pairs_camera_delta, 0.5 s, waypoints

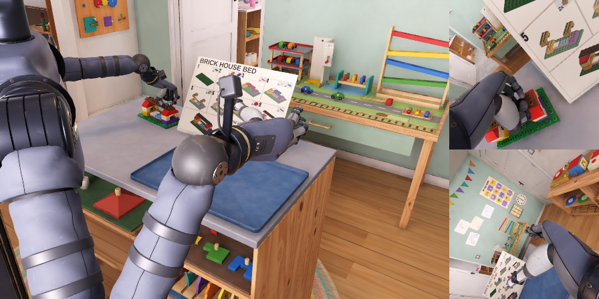R 73 -74 665, 0 -50 87, 98 18 10, 96, tips 15 -12 123, 21 106 124, 4 106 125, -13 107 122, -28 104 102. L -223 -169 1523, 1 89 45, -67 34 -66, 0, tips 17 -37 103, 19 -57 105, 6 -44 67, -10 -40 59, -21 -40 54. Base. Camera 1421, 2 -88 -47

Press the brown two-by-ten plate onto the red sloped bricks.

R: position x=-1 y=-1 z=+0 rotation rx=-0.1 ry=+0.0 rz=+0.0 | L: position x=-25 y=-19 z=+13 rotation rx=-0.4 ry=-0.2 rz=+0.3 grip=+4 thumb thumb_x=+0 thumb_y=+3 thumb_z=+3 index index_x=-1 index_y=-4 index_z=+3 middle middle_x=+0 middle_y=+0 middle_z=+7 ring ring_x=+0 ring_y=+0 ring_z=+6 little little_x=+0 little_y=+1 little_z=+5 | base forward=+0 left=+0 turn_left=+0.1
